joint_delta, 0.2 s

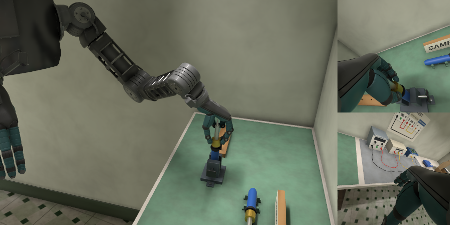R joints 83 33 -75 99 -128 85 -117, 605 -85 287, 0 0 -100, 100 0 0, 96, tips 15 -12 123, 21 106 124, 4 106 125, -13 107 122. L joints 27 30 -6 92 -3 -101 61, 581 471 135, 1 0 -100, -41 -91 0, 23, tips 15 -27 124, 24 -64 126, 7 -65 125, -10 -40 66. Torso joints 367. Base. Camera 1217 -104 633, -76 48 -43, 53 85 0

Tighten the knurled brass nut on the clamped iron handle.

R500499500499500500500500 L438562536549662631285482t501485496i499506498m499506497r500500497 B500500500
